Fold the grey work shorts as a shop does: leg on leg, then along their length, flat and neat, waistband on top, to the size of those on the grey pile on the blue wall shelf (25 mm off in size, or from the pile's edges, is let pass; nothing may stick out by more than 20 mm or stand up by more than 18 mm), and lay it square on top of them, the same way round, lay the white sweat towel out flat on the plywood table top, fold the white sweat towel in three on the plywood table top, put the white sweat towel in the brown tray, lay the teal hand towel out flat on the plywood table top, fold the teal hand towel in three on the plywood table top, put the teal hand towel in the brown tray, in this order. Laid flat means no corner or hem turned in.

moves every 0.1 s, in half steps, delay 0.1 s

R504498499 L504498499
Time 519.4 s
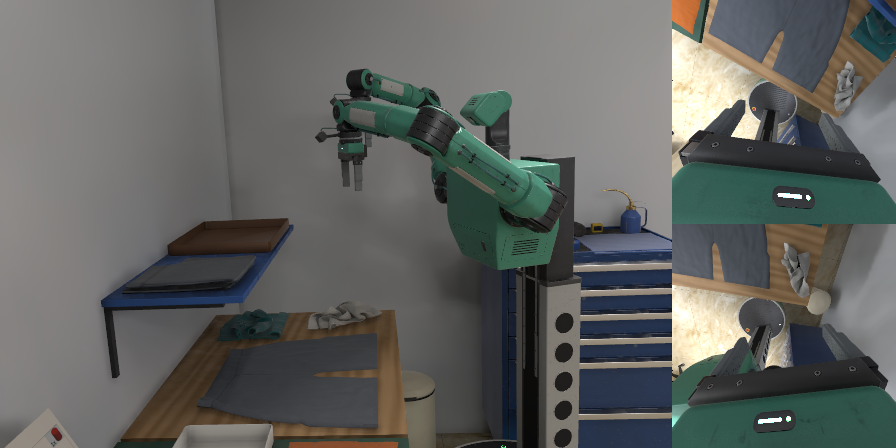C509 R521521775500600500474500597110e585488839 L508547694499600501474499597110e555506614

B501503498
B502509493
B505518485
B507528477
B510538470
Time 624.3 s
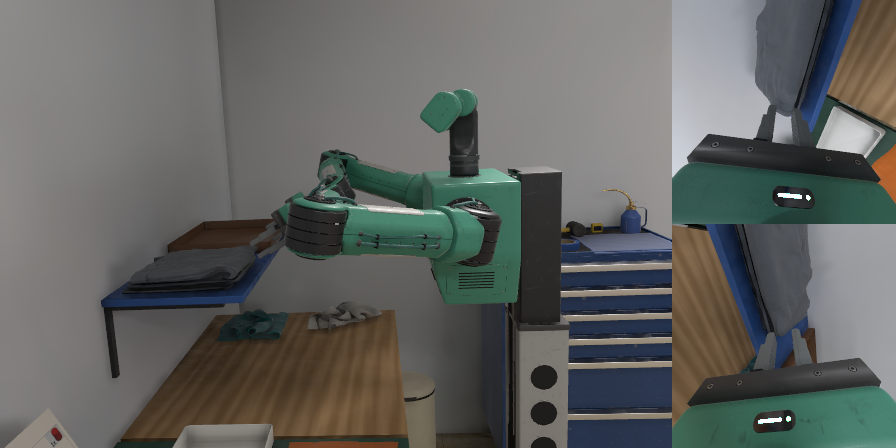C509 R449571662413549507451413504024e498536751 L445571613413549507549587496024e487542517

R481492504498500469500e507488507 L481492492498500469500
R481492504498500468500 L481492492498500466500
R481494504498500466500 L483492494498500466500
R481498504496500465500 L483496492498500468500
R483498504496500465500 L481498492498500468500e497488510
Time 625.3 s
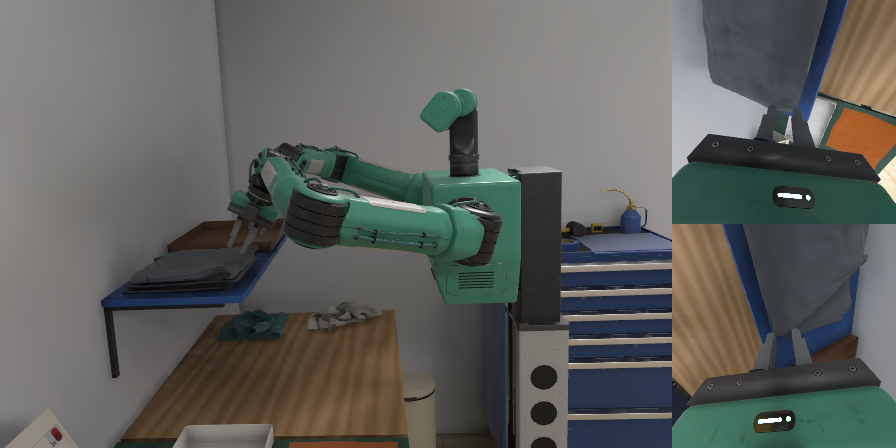C509 R438570664455589504411455507024e497534748 L434570608455589504589545494024e487537519

R481508506496500467500 L477506491498500466500
R483510508498500466500 L479508491498500468500
R485510506498500468500 L481510492498500468500
R492512503497500471500e483508472 L489514495497500471500
R496516501499500476500 L495516495497500477500
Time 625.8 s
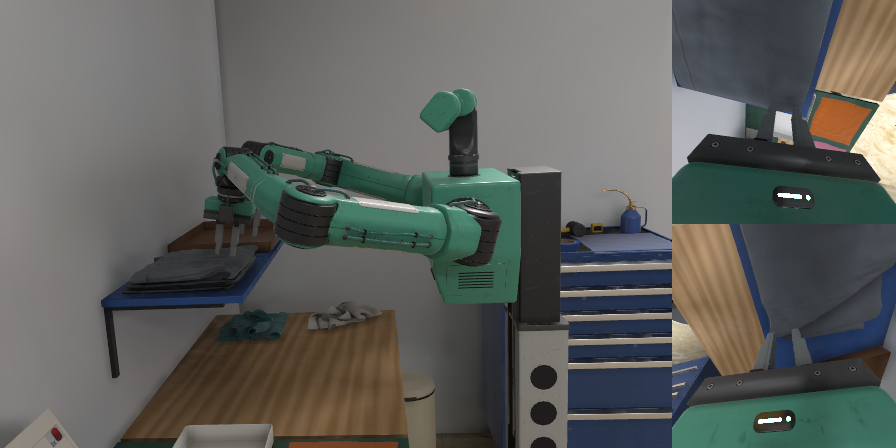C509 R433573666485599501401484507024e492537742 L428572606485599502598516492024e482538526

R500520502500500484500 L500520498498500486500
R500526500499500490500 L502526498499500490500
R502530500 L502532500499500494500e493512509
R502532500500500496500 L502532500499500496500
R502532502 L502530500500500498500
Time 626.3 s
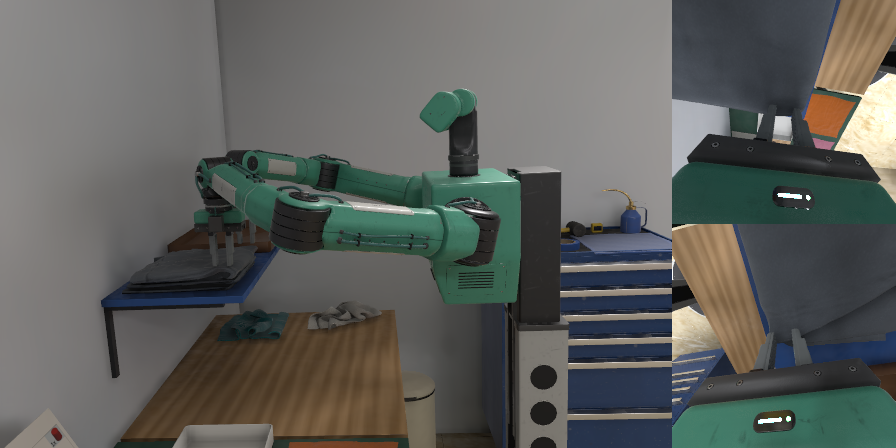C509 R432579666499600500400499507024e490540738 L427579606499600500600501492024e480541530

R502528500 L504528500
R502524500 L504524500
R504516500 L502518500
R504508502
L502502500
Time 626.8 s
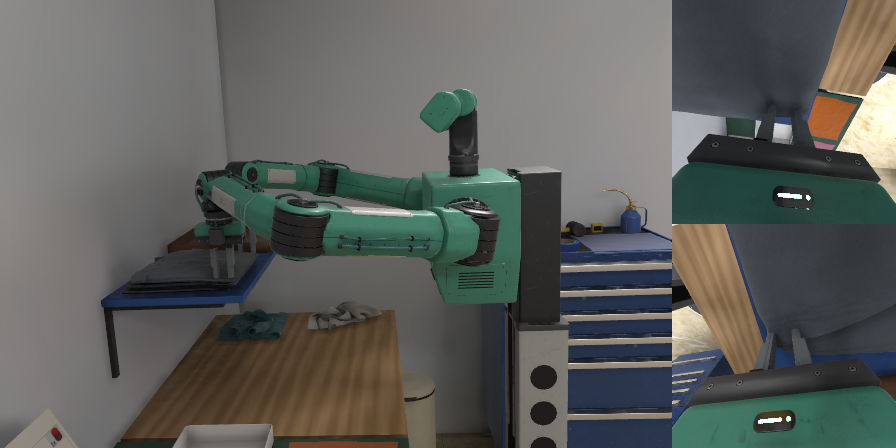C509 R432586666500600500400500507024e489544739 L427586606500600500600500492024e479545529

hold
hold
R502504500 L502504500
R502508500 L502508500
hold
R502498500 L502498500
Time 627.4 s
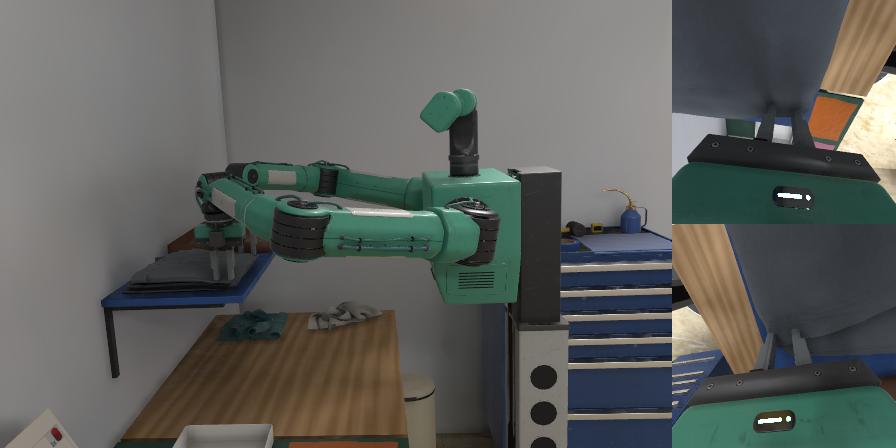C509 R432587666499600500400499507024e489545739 L427587606500600500600500492024e479545529

R502472500 L502472500
R502448498e499474488 L501448504
R502442482e495470475 L505442523
R502454464e489474460 L511454544
R499476456 L512474554
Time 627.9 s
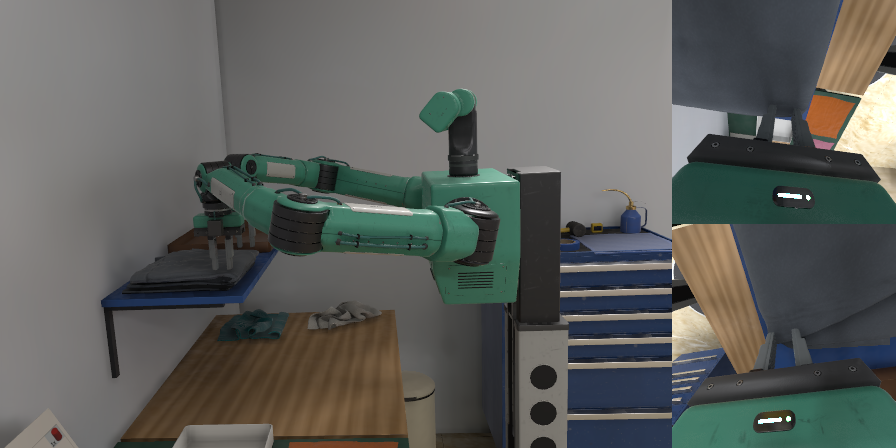C509 R432579664500600500400500507024e489540737 L427579607500600500600500492024e479542531

R499492460 L506492549
R499498474 L504500531
hold
L504496502
Le499492506
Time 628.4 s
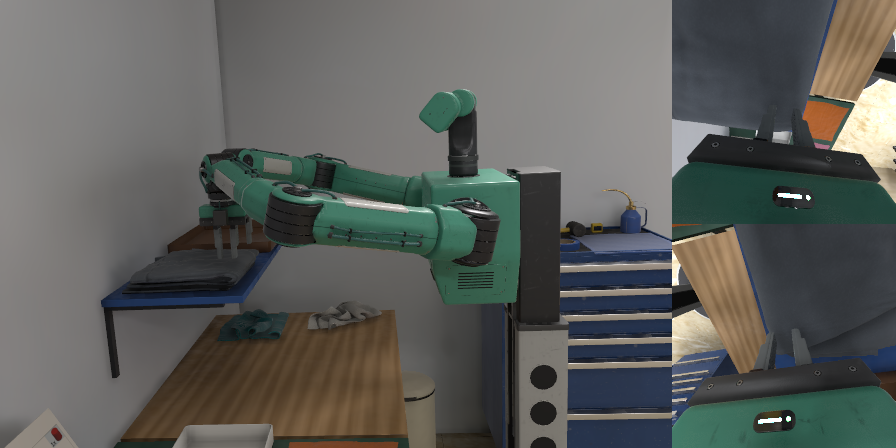C509 R431576656500600500400500508024e486538730 L428577617500600500600500492024e476540538

hold
hold
hold
hold
R504518497 L504518500
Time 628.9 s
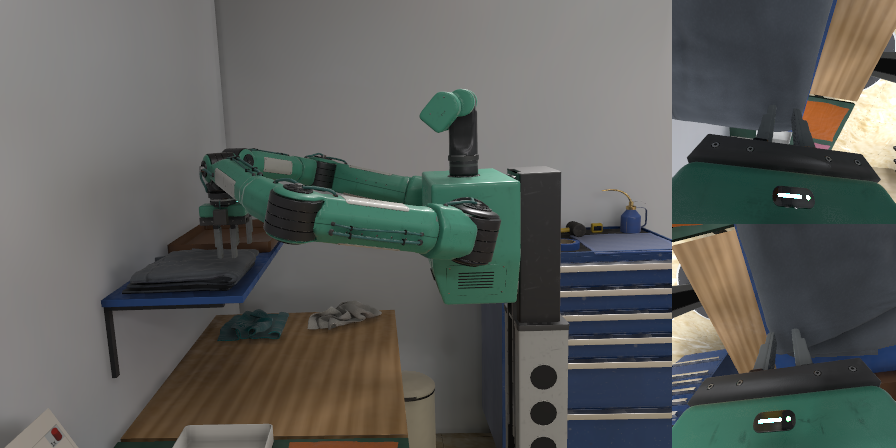C509 R431576656500600500400500507024e486538730 L428576617500600500600500492024e477539539

R505538495 L506538501
R503552494 L504552500
R502552498 L502552500
R504534500 L502534500
R504506502 L504506499
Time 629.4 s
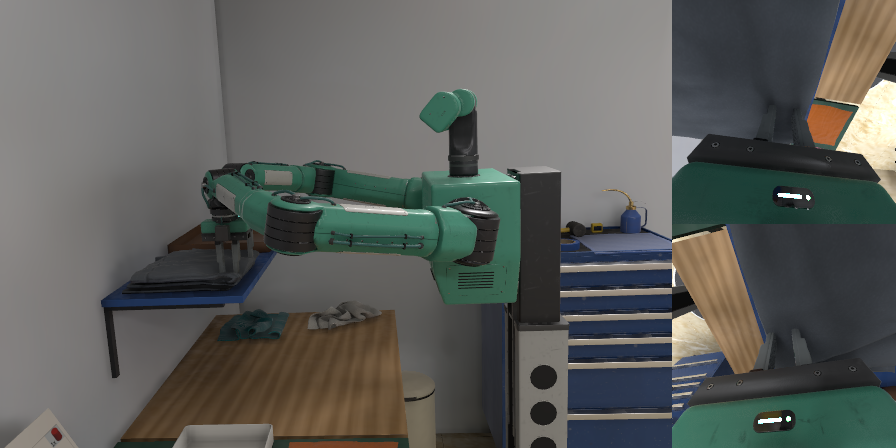C509 R431587655500600500400500507024e486543730 L429587617500600500600500492024e476544537

R502472502e501480492 L502470498
R503446504500500500500 L500446502
R514442520501500510500 L501446522
R527462540501500522500 L509468543
R537482547501500528500 L509498558e486494547
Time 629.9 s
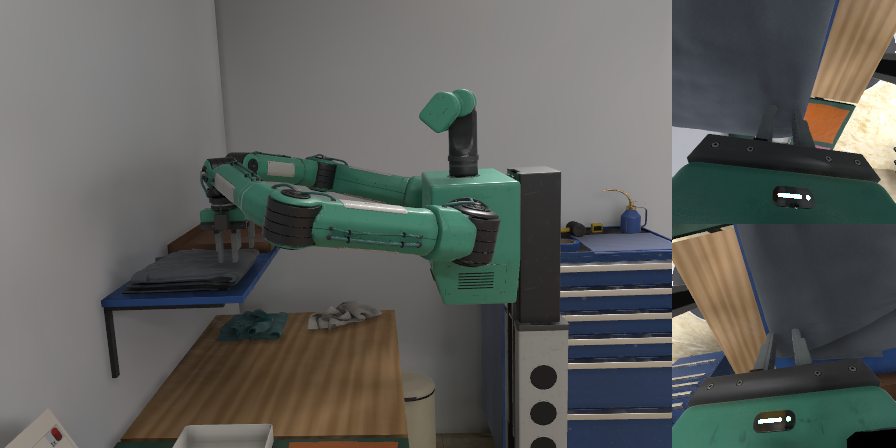C509 R433578658495600501400495507024e487539732 L429579619500600500600500492024e476541539

R539494541501500526500 L507524555e484504546
R536498533501500524500 L504544533
R535498526503500525500 L501552508
R537498527503500525500 L502534496
R539498527503500527500 L502508496
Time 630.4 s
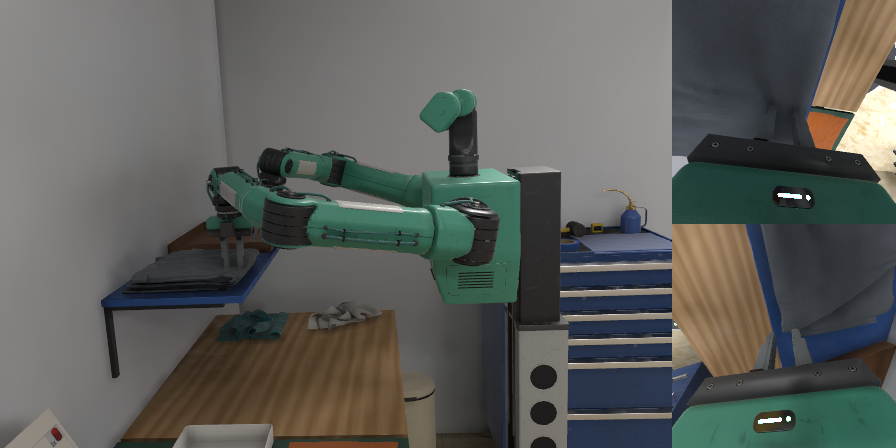C509 R442577667471596502405471507024e496537749 L429587628500600500600500492024e473543546

R539500531501500526500 L502472498
R536502533501500524500 L501446504
R536510533501500524500 L503446527
R537520527503500527500e531510540 L508468549e492480551
R536528517503500527500 L508500563e489492559
